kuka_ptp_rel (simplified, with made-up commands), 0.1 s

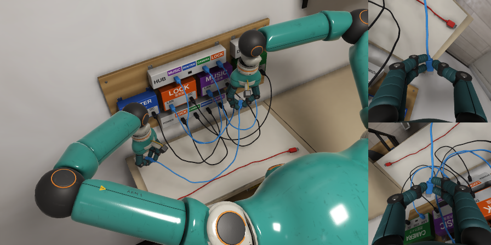R joints 131 56 -82 108 111 -86 16, 432 -53 286, 12 4 -99, 44 89 9, 7, tips 0 -13 144, 12 11 146, -12 12 146. L joints 137 87 -117 119 104 -66 -8, 452 276 185, 14 -4 -99, -51 86 -11, 7, tips 0 13 144, 12 -11 146, -12 -12 146. Torso joints 440. Base. Camera -198 363 980, 66 -23 -71, -42 -90 -11

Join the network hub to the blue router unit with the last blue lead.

R: PTP_REL {A1 0.16, A2 -2.17, A3 1.04, A4 -4.39, A5 0.32, A6 -1.35, A7 -5.70}
R: GRIP(0.0)
L: PTP_REL {A1 -0.54, A2 -0.46, A3 1.05, A4 -2.31, A5 1.61, A6 -0.56, A7 -5.93}
L: GRIP(0.0)
